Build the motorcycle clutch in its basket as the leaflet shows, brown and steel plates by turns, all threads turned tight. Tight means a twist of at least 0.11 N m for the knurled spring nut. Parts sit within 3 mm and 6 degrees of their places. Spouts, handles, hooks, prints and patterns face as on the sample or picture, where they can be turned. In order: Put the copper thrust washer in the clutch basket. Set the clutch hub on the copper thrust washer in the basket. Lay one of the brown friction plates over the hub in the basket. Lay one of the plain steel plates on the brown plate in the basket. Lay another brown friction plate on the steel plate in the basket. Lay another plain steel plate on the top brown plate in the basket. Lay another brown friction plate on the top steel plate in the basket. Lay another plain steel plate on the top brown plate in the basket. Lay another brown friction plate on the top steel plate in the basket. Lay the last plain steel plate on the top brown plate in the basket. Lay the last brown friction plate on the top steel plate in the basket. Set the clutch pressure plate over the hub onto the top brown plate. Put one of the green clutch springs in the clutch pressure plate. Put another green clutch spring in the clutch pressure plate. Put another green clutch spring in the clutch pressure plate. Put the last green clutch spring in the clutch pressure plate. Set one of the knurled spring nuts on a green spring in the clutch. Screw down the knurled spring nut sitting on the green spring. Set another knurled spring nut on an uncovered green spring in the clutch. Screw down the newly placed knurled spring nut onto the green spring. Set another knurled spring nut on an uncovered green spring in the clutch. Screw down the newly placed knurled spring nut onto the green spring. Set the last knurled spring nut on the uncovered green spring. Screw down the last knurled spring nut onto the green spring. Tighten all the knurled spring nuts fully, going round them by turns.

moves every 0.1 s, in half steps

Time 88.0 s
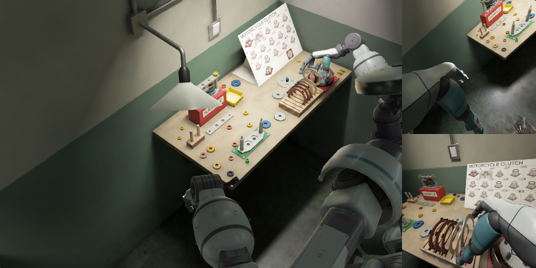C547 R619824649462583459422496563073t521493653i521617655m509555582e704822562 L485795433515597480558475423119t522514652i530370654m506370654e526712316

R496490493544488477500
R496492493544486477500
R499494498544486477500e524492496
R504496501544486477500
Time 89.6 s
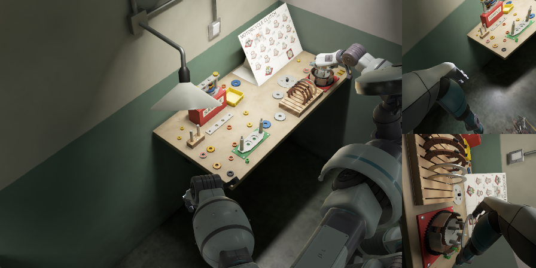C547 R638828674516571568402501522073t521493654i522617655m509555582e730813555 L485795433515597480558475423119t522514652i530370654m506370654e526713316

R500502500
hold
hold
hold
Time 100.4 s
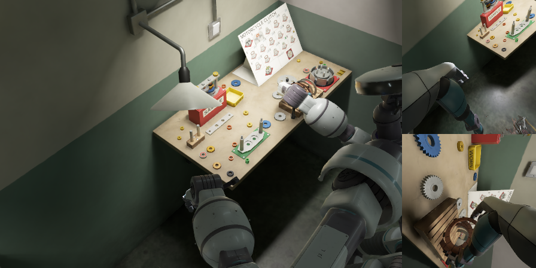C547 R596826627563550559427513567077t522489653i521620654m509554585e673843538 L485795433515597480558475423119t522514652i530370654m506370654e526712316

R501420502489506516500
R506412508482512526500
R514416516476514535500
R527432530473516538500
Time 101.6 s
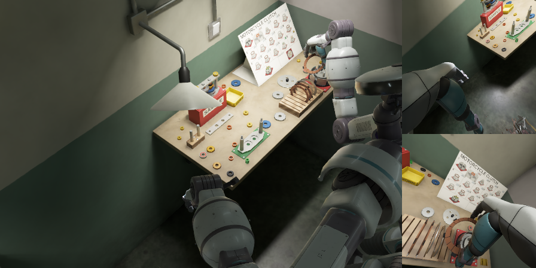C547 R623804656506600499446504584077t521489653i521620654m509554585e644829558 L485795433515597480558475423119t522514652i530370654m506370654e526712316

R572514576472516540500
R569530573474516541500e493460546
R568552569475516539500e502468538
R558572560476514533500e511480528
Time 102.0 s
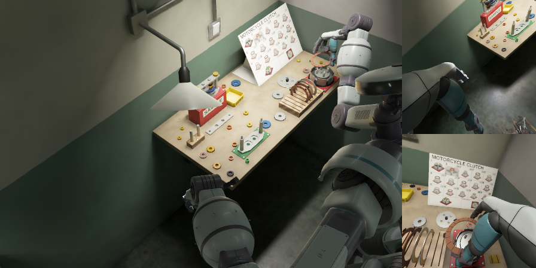C547 R636812671475594478454508588077t521489653i521620654m509554585e643820569 L485795433515597480558475423119t522514652i530370654m506370654e526712316

R545588546482512526500t499505501i501495501e517494513
R531584531488508520500e514502502
R519566520492506512500
R511540511496504505500
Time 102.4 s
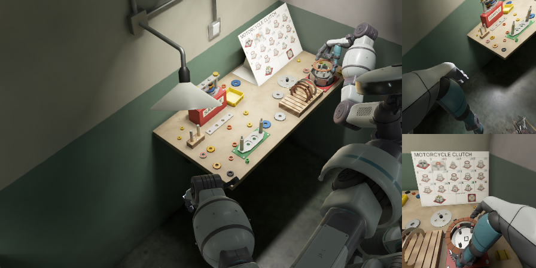C547 R642828677460587471457510590077t521489652i522620654m509554585e646819571 L485795433515597480558475423119t522514652i530370654m506370654e526712316

R505518504
hold
hold
hold
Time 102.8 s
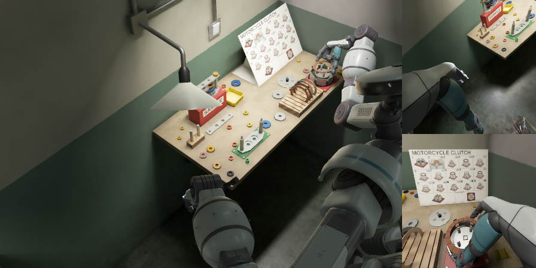C547 R642829677460587472458510590077t521489652i522620654m509554585e647819571 L485795433515597480558475423119t522514652i530370654m506370654e526712316

hold
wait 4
R499514502499504504500
R501526504498506506500t501504502i500495501
R501530502
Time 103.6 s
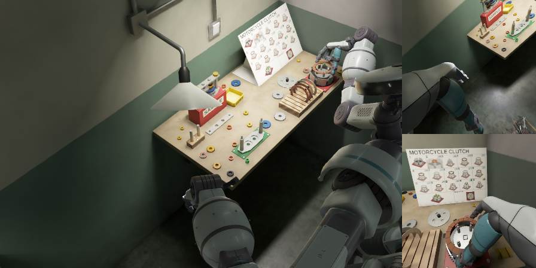C547 R642832677458586472460510591078t521489652i522620654m509554585e647820570 L485795433515597480558475423119t522514652i530370654m506370654e526713316

R500524500499502502500
R498520499
R498516499
hold
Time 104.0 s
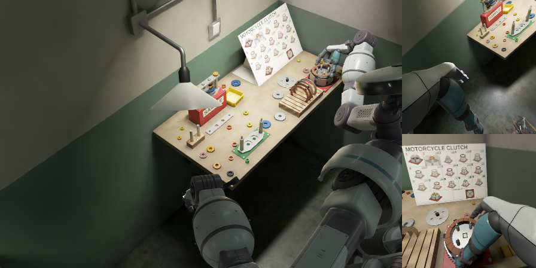C547 R642836678457586472460510591078t521489653i522620655m509554585e647821568 L485795433515597480558475423119t522514652i530370654m506370654e526713316

hold
R502500501
hold
hold
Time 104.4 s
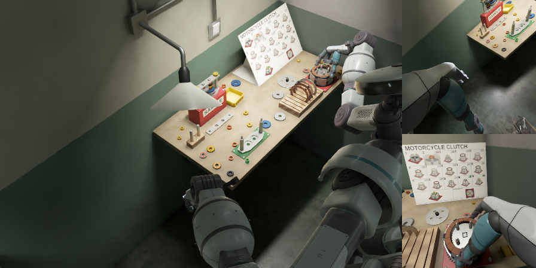C547 R642837678457586472460510591078t521489653i522620655m509554585e647821568 L485795433515597480558475423119t522514652i530370654m506370654e526713316

hold
Rt500503501i500498501
Rt499500500i500499500
Rt500499500i500501500
hold
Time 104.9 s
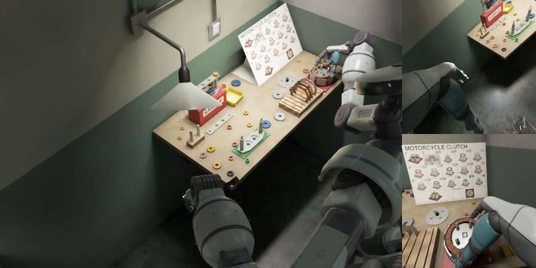C547 R642837678457586472460510591080t521488652i522621654m509554585e647821568 L485795433515597480558475423119t522514652i530370654m506370654e526713316

Rt500499500i500501500
Ri500501500
Rt500498499i500507498m500500503
Ri500508498m500500506
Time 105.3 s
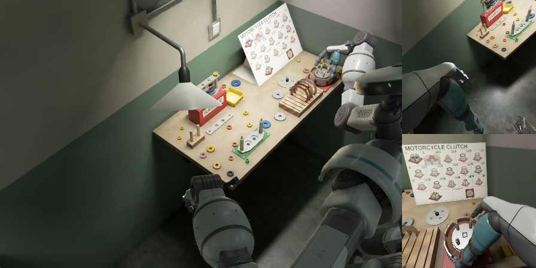C547 R642837678457586472460510591082t521487652i521625654m509554586e647821568 L485795433515597480558475423119t522514652i530370654m506370654e526713316

Rm500500506
Rm500500505
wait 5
Rm500500501
hold
hold
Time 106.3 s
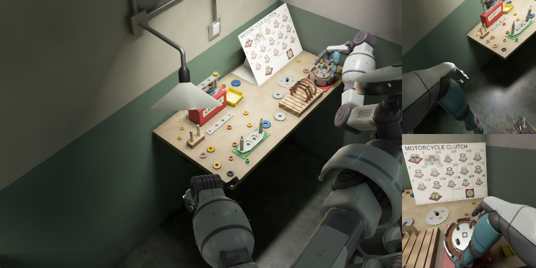C547 R642837678457586472460510591086t521486651i521630652m509554593e647821568 L485795433515597480558475423119t522514652i530370654m506370654e526713316

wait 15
R500486500
R497470497499498502500
R481456478498488508500
R461456454496476515500e476490504
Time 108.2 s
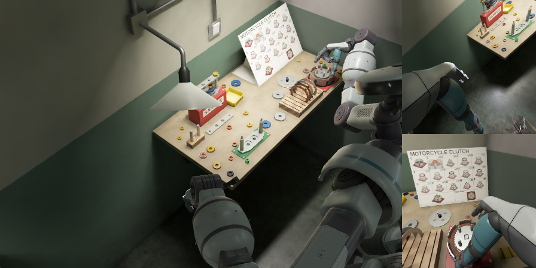C547 R640831676456585470457509590086t521486651i521630652m509554593e646820569 L485795433515597480558475423119t522514652i530370654m506370654e526713316

R442470432495468519500e463498490
R431488420494466523500e476516475
R430506418492466523500e508536463
R438516424492470521500e532542459
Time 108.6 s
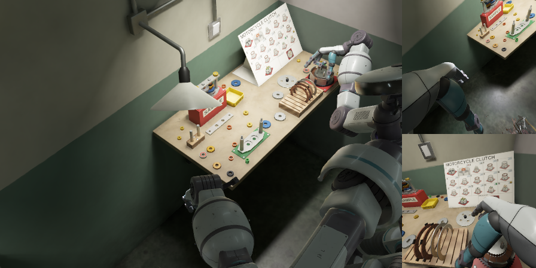C547 R626827659453577457436504577086t521486651i521630652m509554593e643824564 L485795433515597480558475423119t522514652i530370654m506370654e526713316

R457522446493476517500e538536467
R474524468494486513500e533524478
R488518484496494507500e520514487
hold
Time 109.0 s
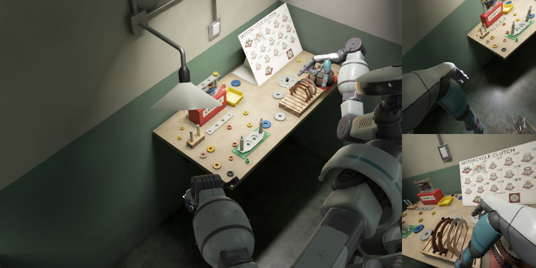C547 R620831650452571448427501569086t521486651i521630652m509554593e649829559 L485795433515597480558475423119t522514652i530370654m506370654e526712316

hold
hold
hold
hold
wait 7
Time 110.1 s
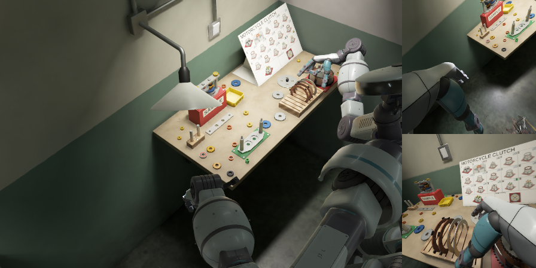C547 R620831650452571448427501569086t521486651i521630652m509554593e649829559 L485795433515597480558475423119t522514652i530370654m506370654e526713316

R492510492502498501500e513510489
R483522485e529520479
R484526483500498500500e536524475
R486522484e536520477
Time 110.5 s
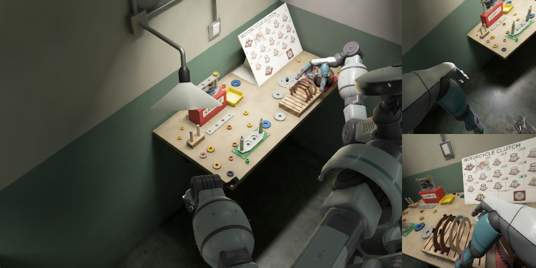C547 R617835647453571448426501567086t521486651i521630652m509554593e654833555 L485795433515597480558475423119t522514652i530370654m506370654e526713316

R486520484e529516479
R487518486e520514481
R492512492
hold
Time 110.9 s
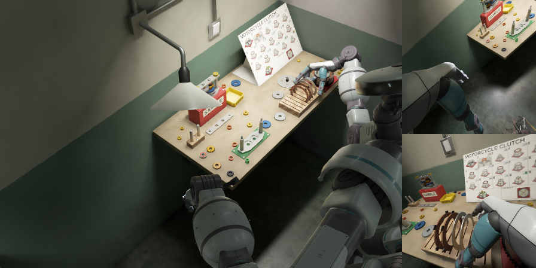C547 R615838645453571448426501567086t521486651i521630652m509554593e659835552 L485795433515597480558475423119t522514652i530370654m506370654e526713316

hold
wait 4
Rt500510502i500489502
Rt500512502i500488502
Ri500489502
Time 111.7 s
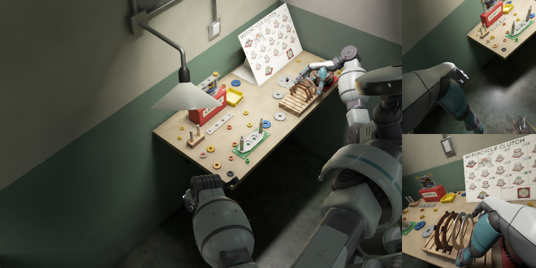C547 R615838645453571448426500568074t521493653i522621654m509554593e659835552 L485795433515597480558475423119t522514652i530370654m506370654e526713316

Rt500507500i500493500
Rt500503501i500496501m500500499
Rt500506501i500493501m500500497
Rm500499496
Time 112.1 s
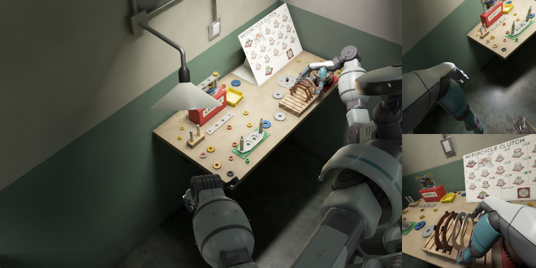C547 R615838645453571448426500568071t521495653i521618654m509554592e659835552 L485795433515597480558475423119t522514652i530370654m506370654e526713316

Rt500508501i500492501m500500496
Ri500493501m500500496
Rm500500496
hold
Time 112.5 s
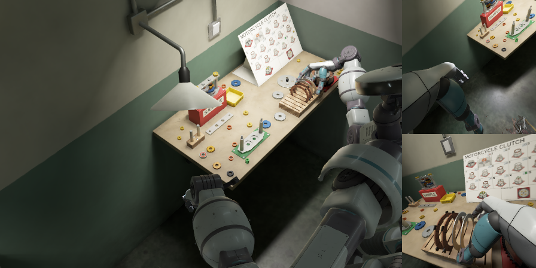C547 R615838645453571448426500568070t521495653i521618654m509554587e659835552 L485795433515597480558475423119t522514652i530370654m506370654e526713316

R500492500m500500496e510500501
R500476500e526498505
R502460501e543496510
R504448501m500501498e558492514
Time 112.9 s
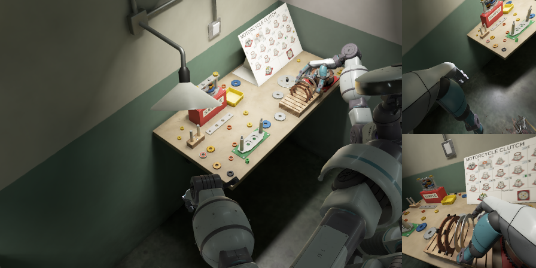C547 R615834645453571448426500567070t521495653i521618654m509554583e664835553 L485795433515597480558475423119t522514652i530370654m506370654e526713316

R502446501507498498500e570488516
R502452501521494491500e562488515
R502468501532492484500
R501482502539490480500
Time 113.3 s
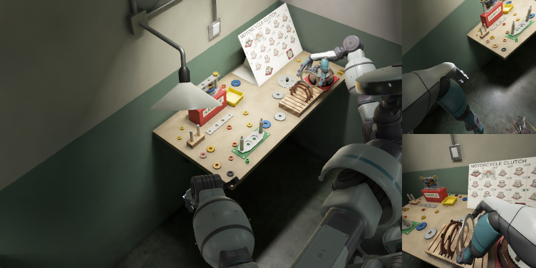C547 R615825646460581457424497564071t521495653i521618654m509555582e676833556 L486795433515597480558475423119t522514652i530370654m506370654e526713317

R503488503544488477500
R503492503546486478500
R505494504546486478500
R509494507544486477500
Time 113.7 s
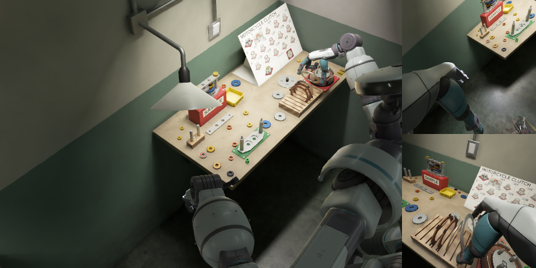C547 R617823648479596484416491554071t521495653i521618654m509555582e685832556 L485795433515597480558475423119t522514652i530370654m506370654e526713316

R511496511544488477500e537496494
R516496517544488477500e536498491
R522498525544486477500
R530498533546486478500
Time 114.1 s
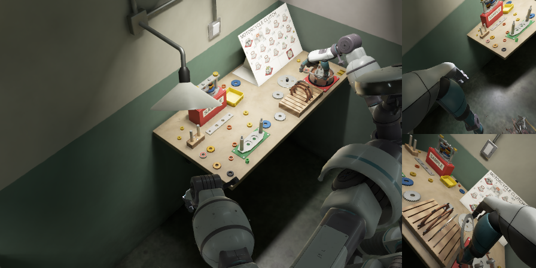C547 R621823653497599516410490542071t521495653i521618654m509555582e693831555 L485795433515597480558475423119t522514652i530370654m506370654e526713316

R538502542546488478500
R544504550544488477500
R547508553544486477500e550492485
R549514555546486478500e548496478
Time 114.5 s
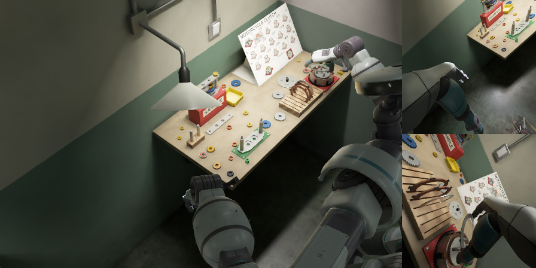C547 R631823665510587548405495530071t521495653i521618654m509555582e705828553 L485795433515597480558475423119t522514652i530370654m506370654e526712316

R545522548541488478500e543500473
R533526536534492483500
R519524520522494489500
R508514508509498496500
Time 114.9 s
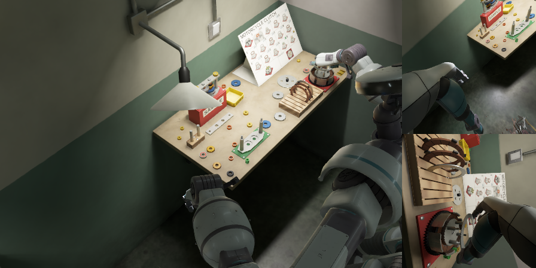C547 R638827674516572568402501522071t521495653i521618654m509555582e712829548 L485795433515597480558475423119t522514652i530370654m506370654e526712316

R501504502504500499500
hold
hold
hold
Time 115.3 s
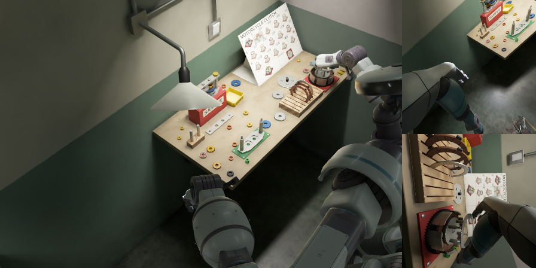C547 R639828674516570569402501522071t521495653i521618654m509555582e712829547 L485795433515597480558475423119t522514652i530370654m506370654e526713316

hold
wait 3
R501514496
R501530496
R501536496
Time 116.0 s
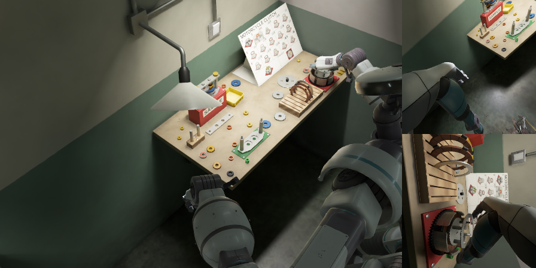C547 R639832673516570569402501522071t521495653i521618654m509555582e712830545 L485795433515597480558475423119t522514652i530370654m506370654e526713316

R501530498
R500524500
R500520500
hold
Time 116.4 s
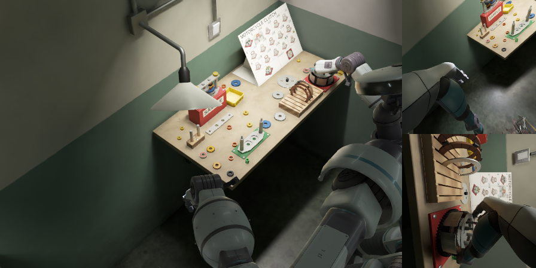C547 R639837673516570569402501522071t521495653i521618654m509555582e713831543 L485795433515597480558475423119t522514652i530370654m506370654e526713316

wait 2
R500500500
Rt500506501i501495501
Rt500502500i500498500
Rt500499500i500501500
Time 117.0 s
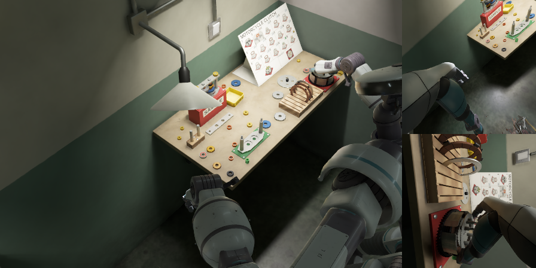C547 R639837673516570569402501522071t521495653i522618654m509555582e713831543 L485795433515597480558475423119t522514652i530370654m506370654e526713316

hold
Rt500499500i500501500
Rt500499500i500501500
Rt500497500i500503500
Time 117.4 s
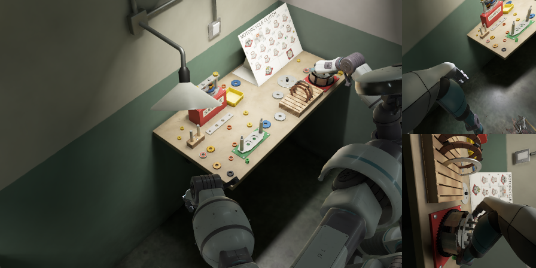C547 R639837673516570569402501522074t521493653i521620654m509555582e713831543 L485795433515597480558475423119t522514652i530370654m506370654e526713316

Rt500494499i500507499m500500503
Rt500493499i500508499m500500507
Ri500506499m500500508
Rt500498500m500500507
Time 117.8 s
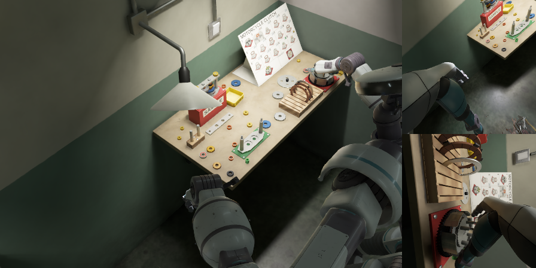C547 R639837673516570569402501522086t521486652i521629653m509554588e713831543 L485795433515597480558475423119t522514652i530370654m506370654e526713316

Rm500500505
hold
hold
hold
R500486500
